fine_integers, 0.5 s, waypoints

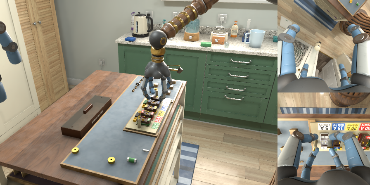R 553 -283 75, 0 0 -100, 58 82 0, 63, tips 0 -39 179, 39 0 179, -1 44 180, -39 0 179. L 522 552 511, 0 0 -100, 0 -100 0, 195, tips 0 110 179, 110 0 179, 0 -110 179, -110 0 179. Base. Camera 92 719 664, 44 -77 -46, -87 -48 -2
55298,-28295,7486,-9479,-29935,-68,6341,0,-3905,17852,3885,41,17876,-125,4397,18040,-3917,-33,17862,52240,55205,51059,-31398,5,36,19540,0,10975,17883,10984,0,17878,0,-10984,17878,-10984,0,17878,0,0,0

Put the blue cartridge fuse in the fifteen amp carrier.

55264,-28220,11028,-9469,-29932,-64,5827,0,-3891,17820,3901,53,17871,-41,3934,17920,-3916,-15,17868,52192,55205,51082,-31414,5,32,19540,0,10979,17881,10986,0,17877,0,-10987,17877,-10986,0,17877,-2,9,-4
